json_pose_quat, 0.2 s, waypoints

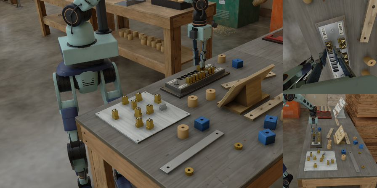R 303 505 70, 0 1 -100, 93 37 0, 27. Base. Camera 1637 -174 704, -85 24 -47, 31 95 -7
{"arm": {"position": [0.303, 0.505, 0.070], "rotation": [0.001, -0.562, -0.827, -0.003], "gripper": 0.027}, "base": [0.000, 0.000, 0.000]}

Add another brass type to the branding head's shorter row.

{"arm": {"position": [0.306, 0.483, 0.090], "rotation": [0.000, -0.562, -0.827, -0.002]}}
